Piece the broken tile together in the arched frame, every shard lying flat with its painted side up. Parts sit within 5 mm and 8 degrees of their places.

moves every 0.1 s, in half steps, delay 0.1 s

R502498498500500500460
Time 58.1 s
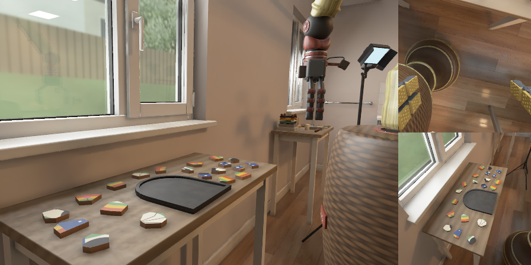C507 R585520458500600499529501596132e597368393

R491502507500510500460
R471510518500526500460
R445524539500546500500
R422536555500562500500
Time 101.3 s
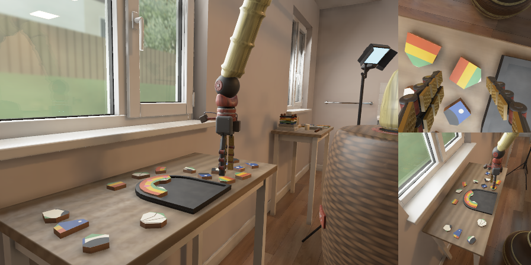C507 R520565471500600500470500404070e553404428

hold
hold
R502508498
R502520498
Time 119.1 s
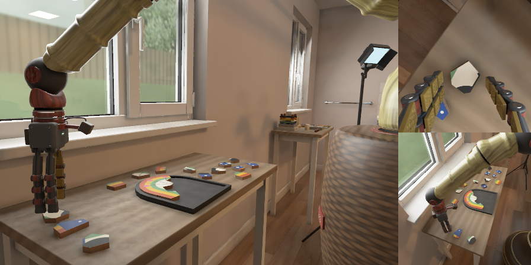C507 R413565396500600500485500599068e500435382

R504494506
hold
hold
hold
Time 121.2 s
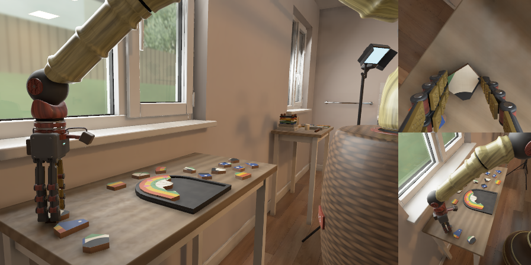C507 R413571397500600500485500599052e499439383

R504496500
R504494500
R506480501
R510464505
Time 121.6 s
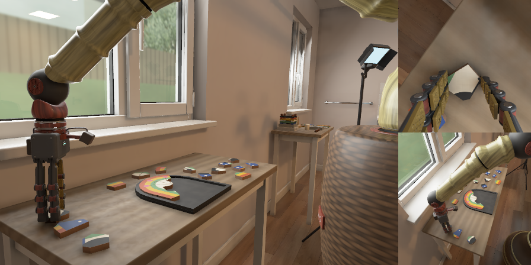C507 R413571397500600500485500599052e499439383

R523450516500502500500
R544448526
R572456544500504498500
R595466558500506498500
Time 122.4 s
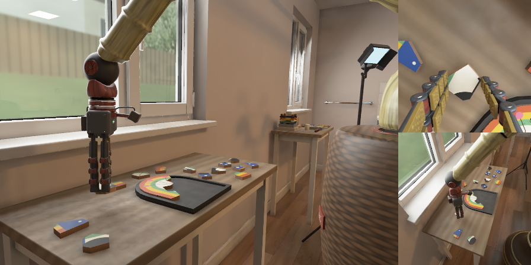C507 R439559414499600500492500600052e513417391

R606498567500506498500
R608498565502508498500
R608500567502508498500
R604504565500508498500
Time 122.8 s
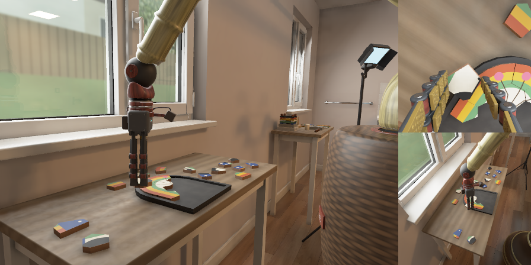C507 R460559427500600500496500600052e523409399

R589510557500506500500
R572516544500504500500
R551514530502504498500
R534512519
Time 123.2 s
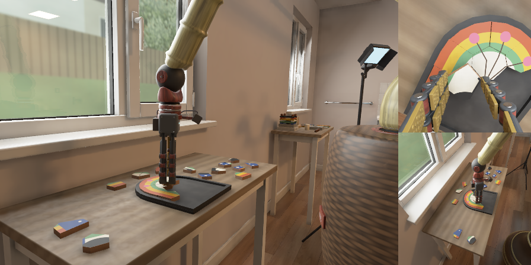C507 R478563439500600499501501600052e531407407

R515504509
hold
hold
hold
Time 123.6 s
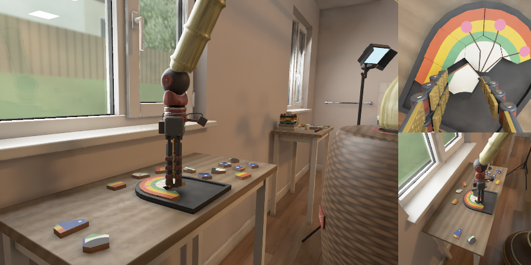C507 R480564440500600500501500600052e532407408

hold
hold
R502496496
hold
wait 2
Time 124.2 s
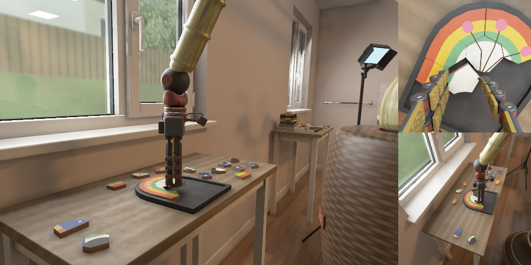C507 R480564439500600500501500600052e532407408

R500504498
R502510498
R502518498500502500500
R500516500
R496510498
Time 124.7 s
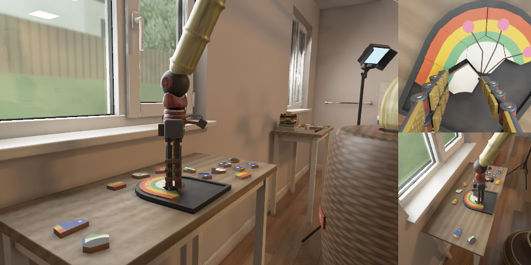C507 R480567439501600500502500600052e530409409

R492502497500500502500
R494498495
hold
R500496498
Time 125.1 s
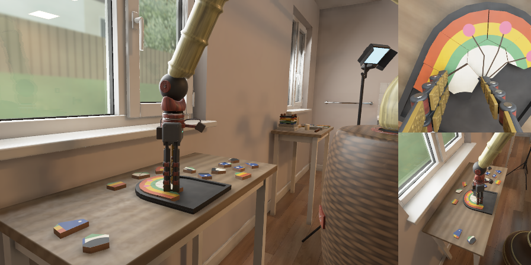C507 R478568439500600500502500600052e530410409

hold
hold
R502498498500500500510
R502498498500500500507
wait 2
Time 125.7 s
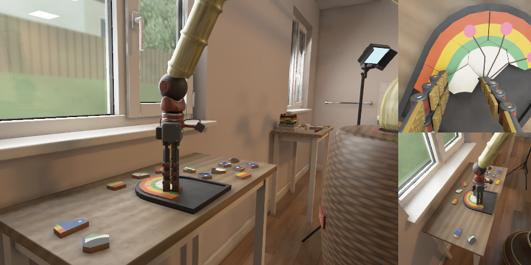C507 R478568439500600500502500600052e529410408

hold
R502496500
hold
hold
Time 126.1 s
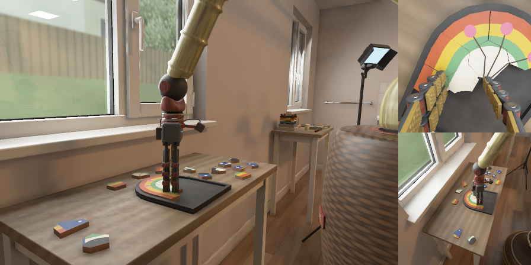C507 R478568439500600500502500600059e529410408

R500484498500496500500
R497470494500494500500
R484458481500488500500
R471458464500484500500
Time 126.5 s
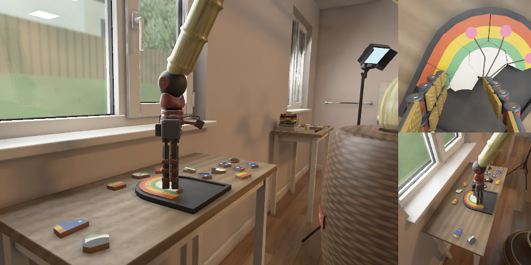C507 R477565438500600500499500600059e530409408

R449472440500472500500
R433488421500464500500
R422498412500458500500
R418496413500456500500
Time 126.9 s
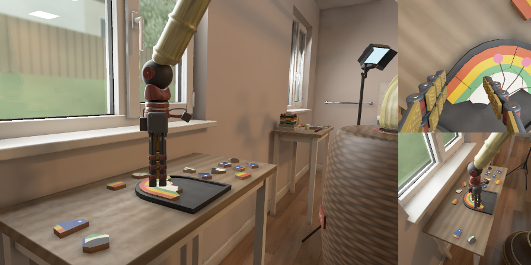C507 R466560426500600500479500598059e527407400

R422494414500454500500
R424496414500456502500
R422496414498456502500
R422496414498456502500
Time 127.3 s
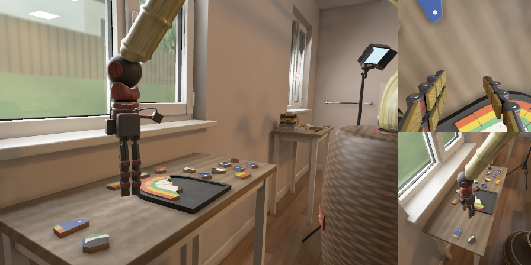C507 R450560408500600501450500586059e519410390

R422500414498456500500
R425506418500458500500
R436514429500462502500
R447516442498466502500
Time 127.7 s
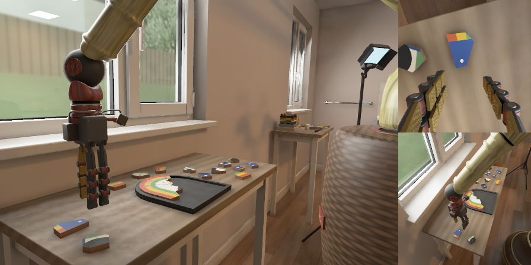C507 R434562391501600501426500567059e511417380

R467514461498474502500
R480508478498482502500
R493502491
hold
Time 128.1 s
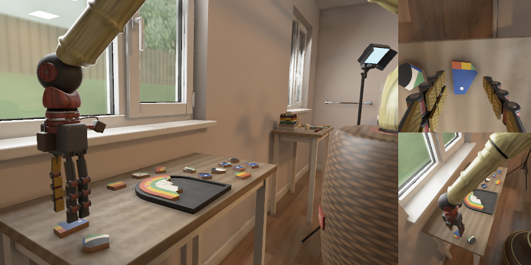C507 R427565383501600500416500554059e506424375

hold
hold
hold
R502498502
R504498504
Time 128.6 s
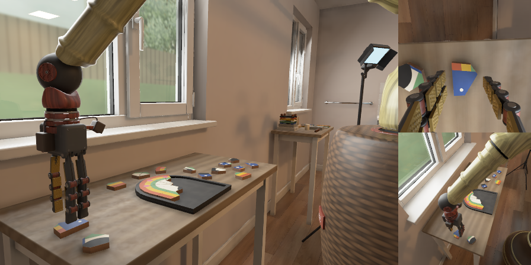C507 R427565383500600500416500554059e506424375

hold
hold
hold
R502508502
R502518502
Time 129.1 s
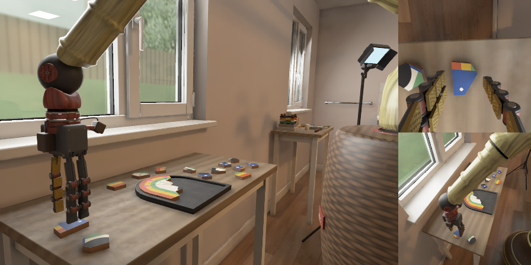C507 R427565383500600500416500554059e506424375

R502524502
R500518502
R502510502
R504504502500500500481
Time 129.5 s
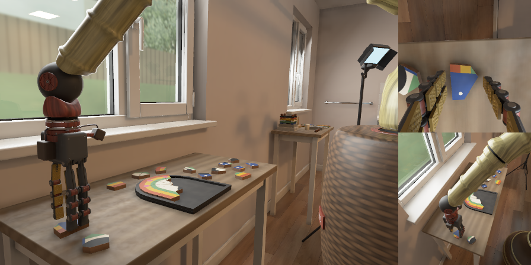C507 R427570383500600500416500554059e505427375

hold
R502498500
R502498500
hold
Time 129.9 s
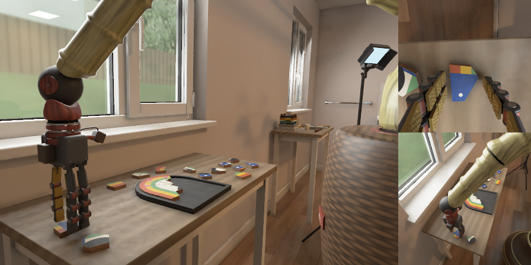C507 R427571383500600500416500554059e505428375

hold
hold
hold
hold
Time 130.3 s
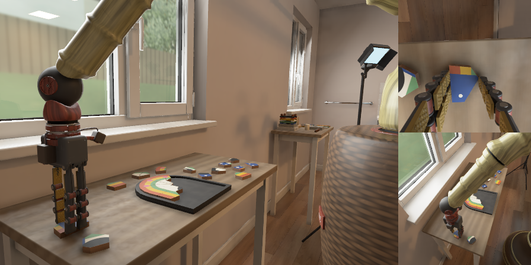C507 R427571383501600500416500554045e504428375

R502496502500500502494
hold
hold
R504480502500502500500
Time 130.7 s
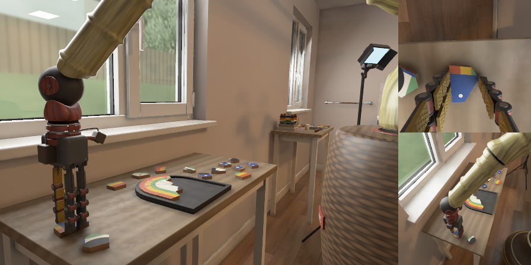C507 R427571383500600500416500554044e505428375

R508464505500506500500
R525450514500518500500
R550450526500532500500
R582456543498552500500
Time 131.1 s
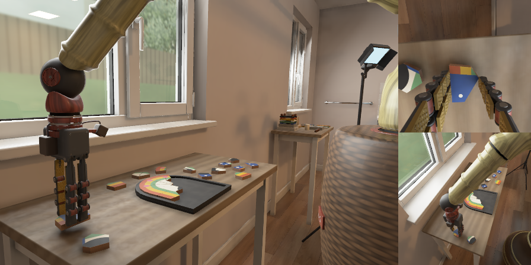C507 R429566384500600500419500559044e507423376

R605468557498568498500
R618484566498578498500
R618492566500580498500
R618498564500578498500
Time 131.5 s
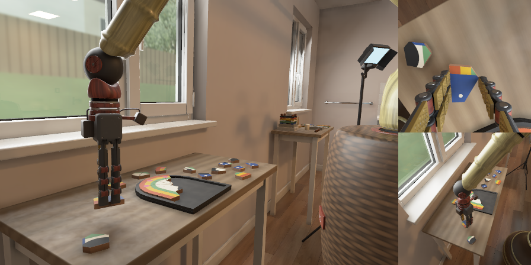C507 R447559395499600499451500587044e518410382

R616498564500578498500
R618500564500578498500
R616502562500578498500
R601510556500570498500
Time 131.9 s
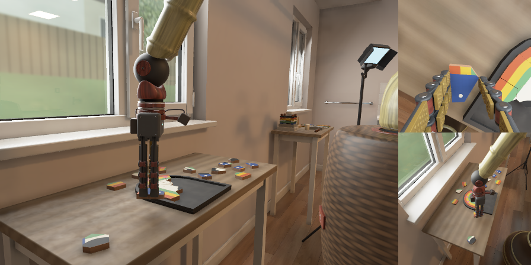C507 R473560409499600499511501599044e531401392

R580516545502560498500
R555518531502546498500
R534512519502530498500
R517504509500516500500
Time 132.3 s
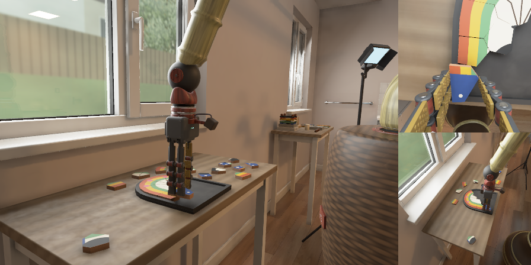C507 R488563418500600500548500588044e535401397

hold
R502496500500500500500
hold
hold
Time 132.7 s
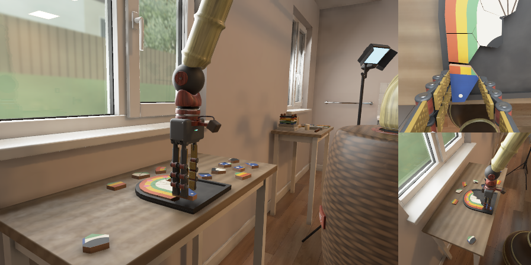C507 R489563419500600500552500586044e535401397

R502504500
R502510498500502500500
R502512498
R500510500
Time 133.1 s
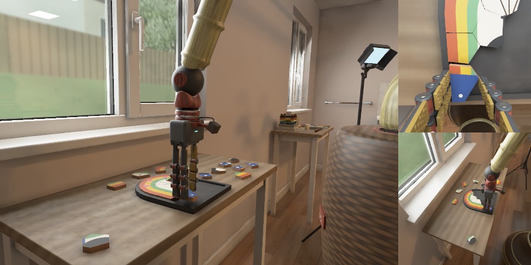C507 R489565418501600500552500585044e534402397

R500504502
R498502502
R498500502
R500506500
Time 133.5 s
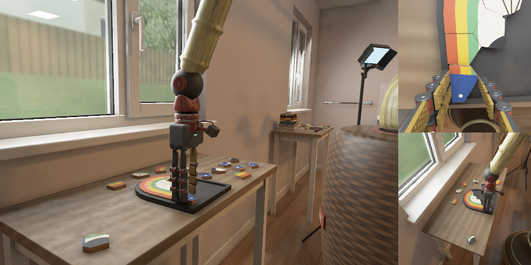C507 R489567419500600500553500585044e533403398

R500506498
R500506496
hold
R502500498
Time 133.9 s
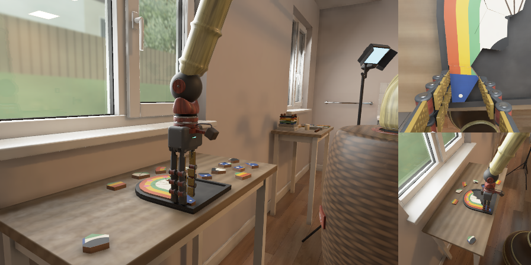C507 R488568418500600500553500585044e532404398

hold
hold
R502498498500500502510
R502498500500500502507
hold
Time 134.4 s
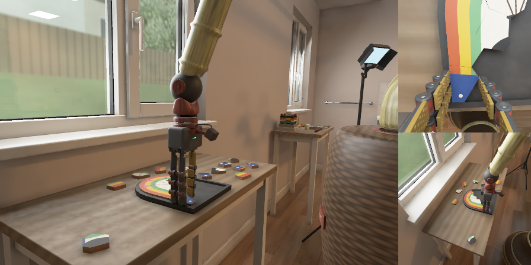C507 R488569418500600500552500585044e532405398

R502498500
hold
hold
hold
hold
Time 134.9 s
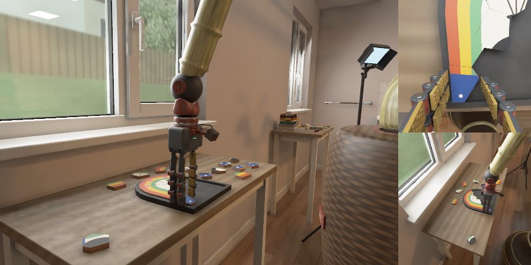C507 R488569418500600500552500585051e532405398

hold
hold
hold
R502498498
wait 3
R502482502500504500500
R501468508500506500503
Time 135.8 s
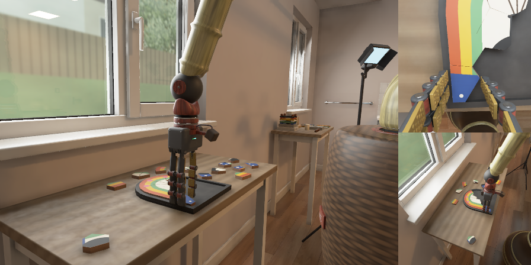C507 R488569418500600500553500585051e532405398

R492456527500510500500
R486458551500516500500
R473470587500528500500
R465488613500538498500
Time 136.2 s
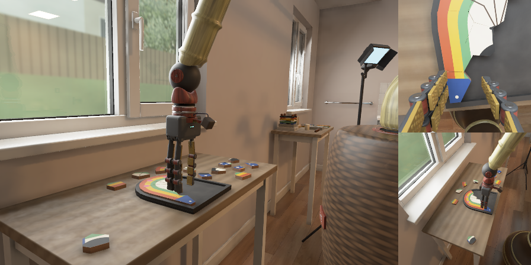C507 R486561425500600500560500580054e535401399

R459498630500544500500
R459498632500544500500
R463494628502544500500
R463494628502544500500
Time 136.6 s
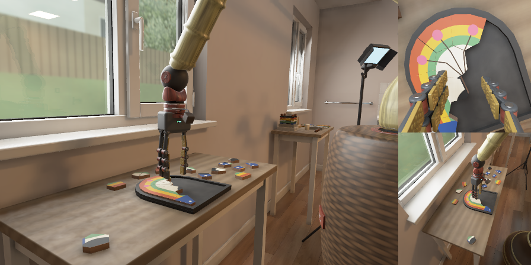C507 R477561450500600499581500559054e533407411

R461494626502544502500
R459496628502544502500
R459498626502544502500
R460504624502544500500
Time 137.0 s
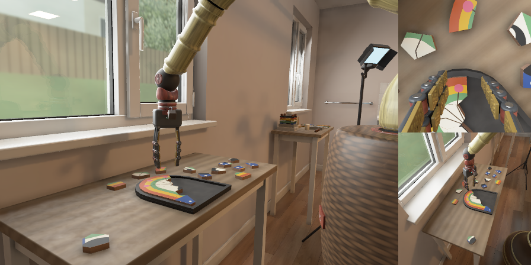C507 R468561479500600499596500527054e529422427

R465510607504540502500
R473514585504534502500
R483512556502526502500
R489508533502518502500
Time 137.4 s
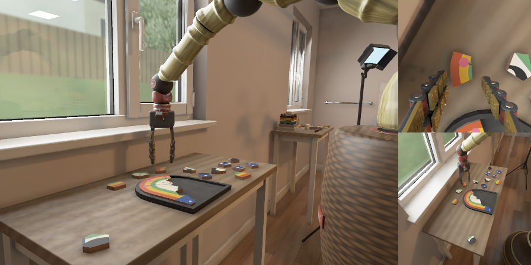C507 R462564498500600499600500503054e527437437

R495504514
hold
hold
Re489510507
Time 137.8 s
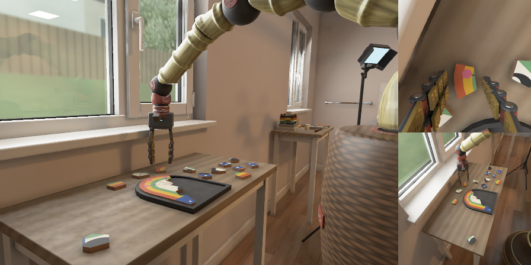C507 R461565500500600500600500499054e527439438

hold
hold
hold
hold
R502494496
